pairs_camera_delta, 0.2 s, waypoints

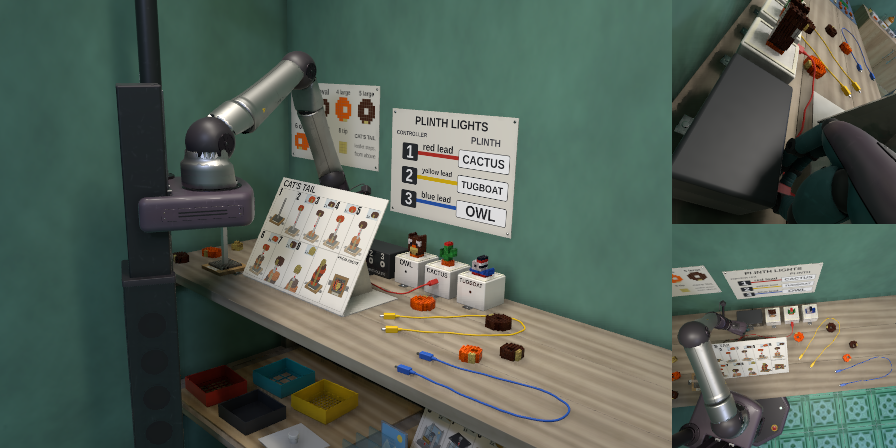R 57 91 1947, 0 97 25, 49 22 -84, 6, tips 12 34 123, 25 54 124, 7 56 126, -10 43 56, -22 42 51. Base. Camera 602, 0 -97 -24

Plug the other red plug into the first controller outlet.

position x=+8 y=-3 z=+8 rotation rx=+0.8 ry=+0.6 rz=-0.5 grip=-6 thumb thumb_x=+12 thumb_y=+39 thumb_z=-21 index index_x=-5 index_y=-14 index_z=-7 middle middle_x=-3 middle_y=-24 middle_z=-15 ring ring_x=+0 ring_y=-1 ring_z=+0 little little_x=+0 little_y=+0 little_z=+0 | base forward=+0 left=+0 turn_left=+0.0
